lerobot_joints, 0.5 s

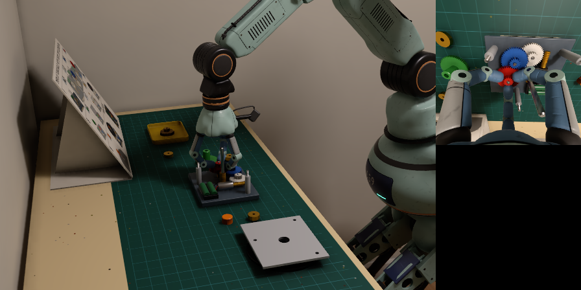R joints -13 27 88 -3 56 -48, 508 116 41, -1 -1 -100, 47 88 -1, 18, tips 0 -18 132, 15 8 132, -14 8 132. Torso joints 187. Base. Camera 779 1306 621, -20 -90 -40, -97 23 -3
{"j1.pos": -12.8, "j2.pos": 26.7, "j3.pos": 87.8, "j4.pos": -3.1, "j5.pos": 55.9, "j6.pos": -47.6, "grip.pos": 13, "thumb_x.pos": 0.0, "thumb_y.pos": -17.8, "thumb_z.pos": 131.9, "index_x.pos": 14.9, "index_y.pos": 7.9, "index_z.pos": 131.8, "middle_x.pos": -14.2, "middle_y.pos": 7.9, "middle_z.pos": 131.5, "t1.pos": 187.5, "forward.pos": 0.0, "left.pos": 0.0, "turn_left.pos": 0.0}

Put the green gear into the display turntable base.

{"j1.pos": -11.9, "j2.pos": 25.3, "j3.pos": 87.1, "j4.pos": -2.9, "j5.pos": 57.8, "j6.pos": -48.6, "grip.pos": 17, "thumb_x.pos": 0.0, "thumb_y.pos": -19.1, "thumb_z.pos": 131.9, "index_x.pos": 17.6, "index_y.pos": 10.0, "index_z.pos": 131.9, "middle_x.pos": -17.3, "middle_y.pos": 10.0, "middle_z.pos": 131.5, "t1.pos": 187.5, "forward.pos": 0.0, "left.pos": 0.0, "turn_left.pos": 0.0}
